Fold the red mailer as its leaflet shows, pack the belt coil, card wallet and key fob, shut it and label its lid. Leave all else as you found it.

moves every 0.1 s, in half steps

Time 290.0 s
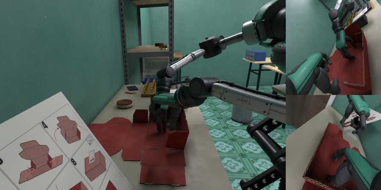C518 R515588433499600501468500405052t515513624i524581626m506580625r490540566l479539560e584517506 L507567397469593518544531416031t516485608i516422607m506456574r490460566l479461560e584531299

L389520459494520477500
Ri500502500 L392520459497520477500
L396524461497520477500
Ri500502501 L409536468495518481500
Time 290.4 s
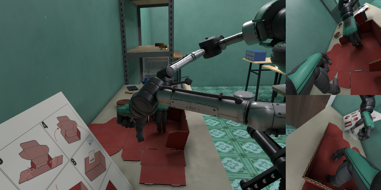C518 R516588433499600501468501405052t515513624i524581625m506580625r490540566l479539560e584517506 L488571389486597518536522410030t516484607i516422607m506456574r490460566l479461560e569528311

Ri500501501 L430556475496514485500
L456574481498508491500
L481580490497504497500
Ri500501500 L495560494497500500500
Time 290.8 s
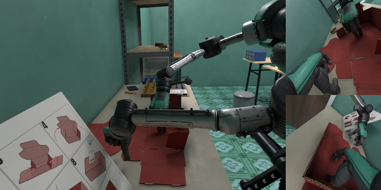C518 R516588433499600501468500405052t515513624i524581626m506580625r490540566l479539560e584517506 L478586386495598517530518406030t516484607i516422607m506456574r490460566l479461560e562530326

L497528497
hold
hold
L497514500
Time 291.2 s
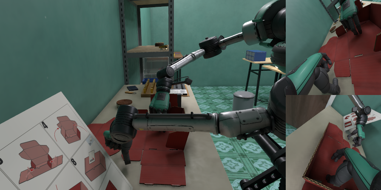C518 R516588433499600501468500405052t515513624i524581625m506580625r490540566l479539560e584517506 L478588386494598517531518407030t515484607i516422607m506456574r490460566l479461560e562531326

Ri499500500 L496524501
L495526504
L497522503
Rm501507502 L499514508
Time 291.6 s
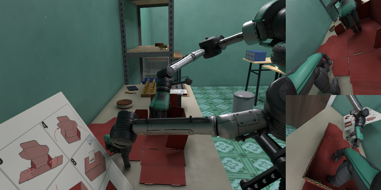C518 R516588433499600501468501405052t515513624i524581625m506580625r490540566l479539560e584517506 L478591386494598517531518407030t516484607i516422607m506456574r490460566l479461560e562532329

L500514516
Ri500499501 L499514521
L501512520t502501500
L501506517502502499500t502501500
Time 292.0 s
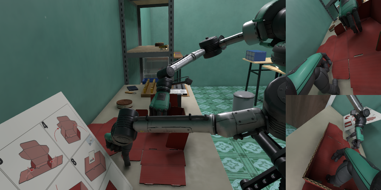C518 R516588433499600501468501405052t515513624i524580625m506580625r490540566l479539560e584517506 L478591388494599515531517406031t514485607i516422607m506456574r490460566l479461560e562532330

L501498514t503500500
L500492513504500499500
L500484513507500499500t504498500
L501474517516502497500
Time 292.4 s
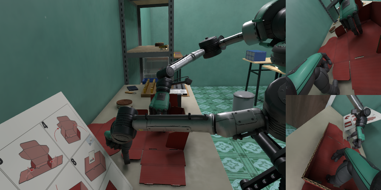C518 R515588433500600501468501405051t515513624i524580626m506580625r490540566l479539560e584517506 L478588389494598519530519407033t513487609i516422607m506456574r490460566l479461560e562532329

Rm501508501 L504468520523504497500t505496498
R504528505 L505466525529508497500t506496498
Ri500502500 L503468526531510500500t503498498
Rm500507502 L502470522533512502500t499500500
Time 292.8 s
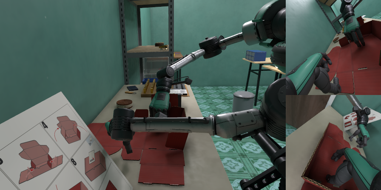C518 R516588434500600501467500405053t515513624i524580625m507582625r490540566l479539560e584518506 L479581394497593536525536410029t518483607i516422607m506456574r490460566l479461560e562533331

Rm500506502 L503474523531512506500t498501500
L505480532524514511500
Ri499501501m500506502 L509486542518516516500t499501500
Rm500506502 L509494549511516520500
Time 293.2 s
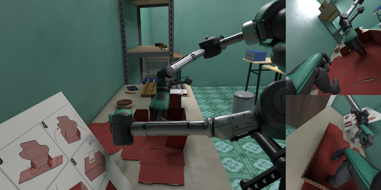C518 R516588433499600501468501405052t515513624i524579625m507581625r490540566l479539560e584518506 L482576403494584554510555417030t516484607i516422607m506456574r490460566l479461560e562535335

Ri499502501 L509504552506516521500
L508516551505512522500e499506524
L508526548505508519500e502508524
Rm500505502 L505536540505504512500e501508530
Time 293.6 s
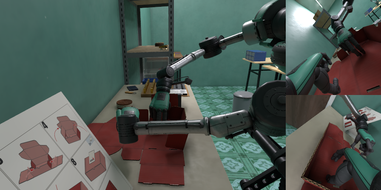C518 R516588433500600501468501405052t515513624i523579625m506581625r490540566l479539560e584517506 L484579414486580558495558419030t516484607i516422607m506456574r490460566l479461560e562536341

Ri500503500 L501538533504502505500
L500526518
L497508505497500500500
L494492487484498500500
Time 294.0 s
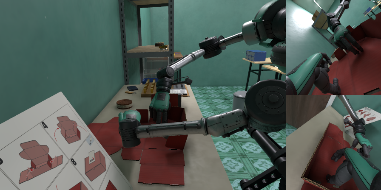C518 R516588433499600501468500405052t515513624i524579625m506581625r490540566l479539560e584517506 L484583417485581558494557418030t516484607i516422607m506456574r490460566l479461560e562537345

Ri500504501 L494480477473496502500
L493482475472498497500
L492490478476500493500
L494494479481500492500
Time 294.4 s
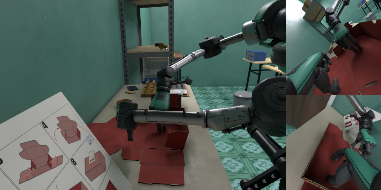C518 R516588433499600501468501405052t515513624i524579625m506581625r490540566l479539560e584517506 L483580412486589543496542410030t516484607i516422607m506456574r490460566l479461560e561534338

Ri500505500 L494496479481500492500
L494500479480500491500
L492504478481500490500
Ri500505501 L494508477482502491500
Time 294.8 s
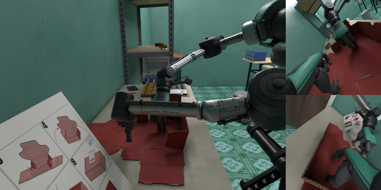C518 R516588433499600501468501405052t515513624i524579625m506581625r490540566l479539560e584517506 L483580406492596528498528404030t516484607i516422607m506456574r490460566l479461560e559530338

L494506477481502492500
Rm500504503 L491510476481502492500
Ri500506501 L489514478478502492500
L488516479478502492500
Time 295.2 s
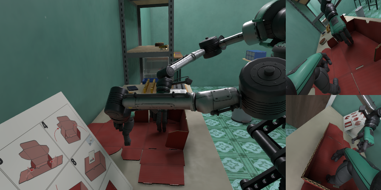C518 R516588433499600501468500405051t515513624i524579626m506581626r490540566l479539560e584517506 L482582400497599513498513401030t516484607i516422607m506456574r490460566l479461560e556525341

L488514479481502492500
L491510486488502495500
hold
hold
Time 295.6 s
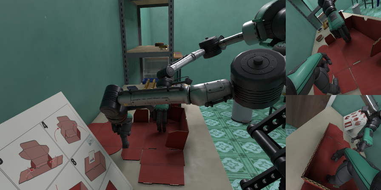C518 R516588433499600501468500405052t515513624i524579626m506581626r490540566l479539560e584517506 L481583398500600506497506400030t516484607i516422607m506456574r490460566l479461560e553522346

Ri501507500m500504502
L496504498500498500500
L491506486504488502500
Ri500508500 L488508473508476501500
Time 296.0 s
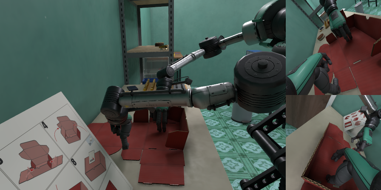C518 R516588433499600501468500405052t515513624i524580626m507581625r490540566l479539560e584517506 L480584396499600507503507400030t516484607i516422607m506456574r490460566l479461560e554523343

Rm499503502 L488510466511468501500
L488512466513466503500
L491520466511470501500
Ri501507500 L490530469510476500500
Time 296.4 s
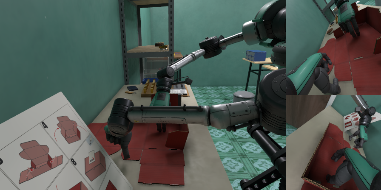C518 R516588433499600501468500405052t515513624i523580625m506581625r490540566l479539560e584517506 L478586389496599515525516405030t516484607i516422607m506456574r490460566l479461560e560529331

L492540481506486501500
L495540491e503508503
L497526500
hold
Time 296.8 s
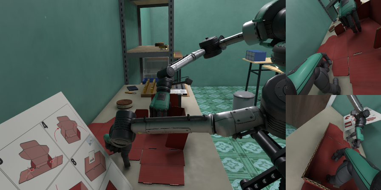C518 R516588433499600501468501405053t515513624i524582625m506581625r490540566l479539560e584518506 L478591387494598516530517406030t517484607i516422607m506456574r490460566l479461560e561531330

Rm500503502 Lt499501500
Ri501504500 L497514500
L498514501
L505514506502506499500
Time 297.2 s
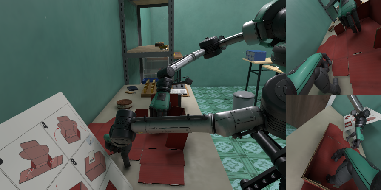C518 R516588433499600501468501405053t515513624i524582625m506581625r490540566l479539560e584518506 L478591387494599516530517406030t516484607i516422607m506456574r490460566l479461560e561531330

Ri500503500 L513514513502512499500t499501501
Rm500502502 L511514517502510499500
Ri500503501m500503502 L505514519
L502514519t502501500
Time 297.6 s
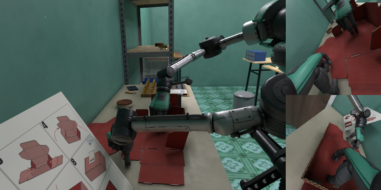C518 R516588433499600501468501405052t515513624i524581625m506580625r490540566l479539560e584518506 L479591389495599516525517405031t513485607i516422607m506456574r490460566l479461560e561531331

L502514519t503501500
L504514517t504500500
L503514516t505499500
L503512513t506498500
Ri500503500 L503508513t506497499
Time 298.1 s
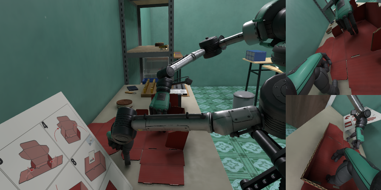C518 R516588433499600501468501405052t515513624i524581625m506580625r490540566l479539560e584518506 L479591390495599516524516404033t512487608i516422607m506456574r490460566l479461560e561531331

L503504513t507497499
Rm500505502 L503500516t507496499
Ri500503501 L503496516t508496499
Ri500504501 L503494516t508496498
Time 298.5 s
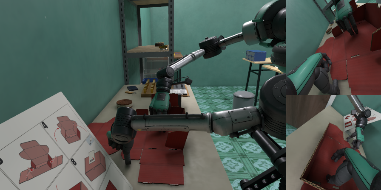C518 R516588433499600501468501405051t515513624i524580625m506579625r490540566l479539560e584518506 L480590390495599516524517404033t514487608i516422607m506456574r490460566l479461560e561531331

Rm500506502 L503492516504500499500t507495497
Rm500507502 L500490516506500498500
Rm500508502 L500488516509500498500t505495497
Ri500505501 L500486518512500498500t504495497
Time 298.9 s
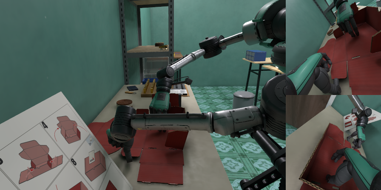C518 R516588433500600501468501405050t515513624i524579625m506578625r490540566l479539560e584517506 L480588390496598520524520405032t518486608i516422607m506456574r490460566l479461560e561531330

Rm500509502 L502492519t503495497
Ri500506501
Rm501510502 Lt502496498
hold
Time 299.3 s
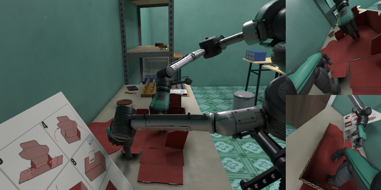C518 R516588433500600501468501405051t515513624i524579625m506579625r490540566l479539560e584517506 L480586390496597522524522406030t517484607i516422607m506456574r490460566l479461560e561531330

Ri500507501 L501502520504500499500t502497498
Rm500510502 L500490526513504497500t502497498
L500478531523510497500
L503472539530512499500t501497498
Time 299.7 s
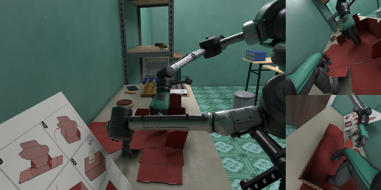C518 R516588433500600501468501405051t515513624i524579626m506581625r490540566l479539560e584517506 L480582392498594533520532408029t518483606i516422607m506456574r490460566l479461560e561531331

Ri500508500 L506474545534512501500
Ri500508500 L509480552533512506500
Ri500508500 L510490556529512513500t499501500
Ri500508500 L511502558520514518500t498504501
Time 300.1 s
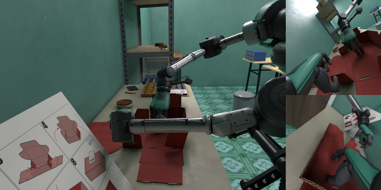C518 R516588434499600501468501405053t515513624i524580625m506582625r490540566l479539560e584518506 L483576403497585552509552415027t518481606i516422607m506456574r490460566l479461560e561534335

L510502559515516521500t498504501
Rm500506502 L513512557511514522500t498503500
L512524555506510521500t498503500
Rm500505502 L508536548506504513500
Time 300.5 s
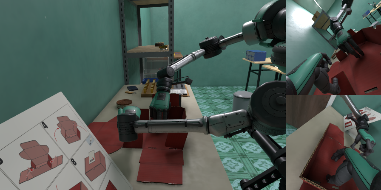C518 R516588434499600501468501405053t515513624i524580625m506582625r490540566l479539560e584518506 L486579415488580558493558419030t516484607i516422607m506456574r490460566l479461560e562537342

L503540539505502506500
Rm500505502 L501530520
Rm500505502 L495510504498500501500
L487492487486498501500e495490475
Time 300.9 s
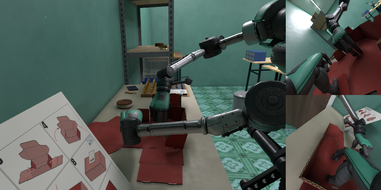C518 R516588434499600501468501405053t515513624i524580625m506582625r490540566l479539560e584518506 L486583418487580558492558419031t515485607i516422607m506456574r490460566l479461560e562538347

Rm500504502 L479482478473496502500t501501499
L483484476470496498500
Ri499507500 L489492478476498493500
L492494481481500492500
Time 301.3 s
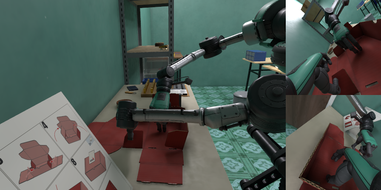C518 R516588433499600501468501405052t515513624i524580625m506581625r490540566l479539560e584518506 L483580413487590541494541409031t516485607i516422607m506456574r490460566l479461560e560534340

Rm500504502 L492496481481502492500
Ri499507501 L492500478481502492500
Rm500504503 L492506478481502492500t499500500
L492506478481502492500
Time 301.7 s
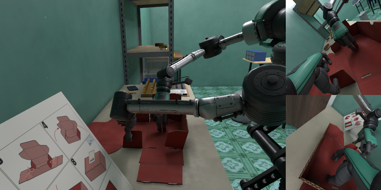C518 R516588433499600501468501405052t515513624i523580625m506581625r490540566l479539560e584517506 L483580409492595530494529405031t516485607i516422607m506456574r490460566l479461560e557529340

L492506478481500492500
L491512476480500491500
Rm500504502 L488514476478502492500t501500500
Ri500507500 L485516479479504494500
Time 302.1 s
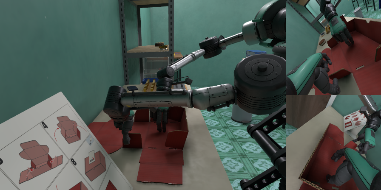C518 R516588433499600501468501405052t515513624i523580626m506580625r490540566l479539560e584517506 L481582402498599513495513401031t516485607i516422607m506456574r490460566l479461560e555524344

L486516480479504494500
L491510486486502496500
hold
hold
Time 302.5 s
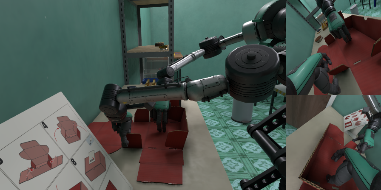C518 R516588433499600501468500405052t515513624i523581625m506581625r490540566l479539560e584518506 L481583400500600505494505400031t516485607i516422607m506456574r490460566l479461560e552520350

hold
Lt500497499i500503500
Lt500495499i500505500
Ri501507500
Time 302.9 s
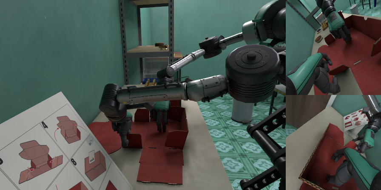C518 R516588433499600501468500405052t515513624i523581625m506581625r490540566l479539560e584518506 L481583400500600505494505400025t516481606i516426608m506456574r490460566l479461560e552520350

Lt501495500i501505500
Li501505500
Ri500506501 Li501505500
Li500505500
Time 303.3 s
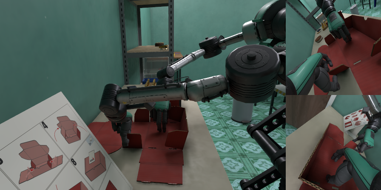C518 R516588433499600501468500405052t515513624i524581625m507580625r490540566l479539560e584517506 L481583400500600505494505400018t517477606i517432608m506456574r490460566l479461560e552520350

Lt500498500i500505500
Lt500497500i500505500
Lt500496500i500505500
Lt501496500i501505500
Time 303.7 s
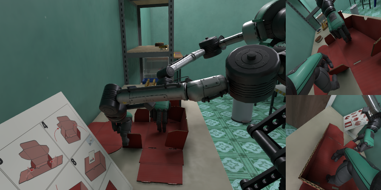C518 R516588433499600501468500405052t515513624i524581626m507581626r490540566l479539560e584518506 L481583400500600505494505400012t517474606i518438608m506456574r490460566l479461560e552520350

Ri501505500 Lt501496500i501505500
Lt500496500i500505500
Rm499504502 Lt500496500i500505500
Lt500496500i501505500
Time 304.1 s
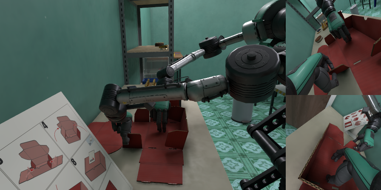C518 R516588433499600501468500405052t515513624i524581626m507580625r490540566l479539560e584518506 L480583400500600505494505400004t518469607i518444608m507456574r490460566l479461560e552520350

Ri500505500 Lt500496500i501505500
Lt500496500i501505500
Lt500496500i500503500
Lt500500499i500501499
Lt500497497i500503497m500500499r500500499l500500499
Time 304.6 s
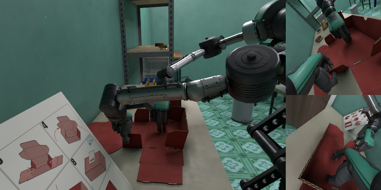C518 R516588433499600501468500405052t515513624i523581625m506580625r490540566l479539560e584518506 L481583400500600505494505400000t517466607i519449607m506456574r490460566l479461560e552520350

Ri501505500 Lt501493495i501506495m500500497r500500497l500500497
Lt501490495i502508495l501500497
Lt501493496i501506496m500500497r500500497
L497500500501500507500t501493497i501506497m500500497r500500497l501499497
Rm499505502 L502496499501500514500m500500497
